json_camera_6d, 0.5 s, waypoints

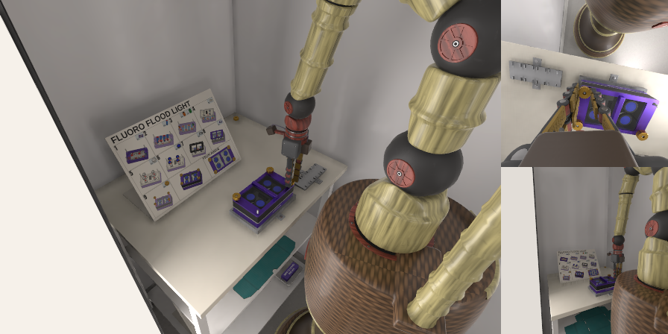R 132 38 988, 0 75 66, -47 58 -67, 23. Base. Camera 775, 0 -75 -66
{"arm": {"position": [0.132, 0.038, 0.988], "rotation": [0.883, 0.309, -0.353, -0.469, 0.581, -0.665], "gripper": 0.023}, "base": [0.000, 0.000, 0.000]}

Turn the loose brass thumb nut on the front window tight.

{"arm": {"position": [0.134, 0.039, 0.987], "rotation": [0.712, 0.457, -0.533, -0.702, 0.472, -0.533], "gripper": 0.013}, "base": [0.000, 0.000, 0.000]}
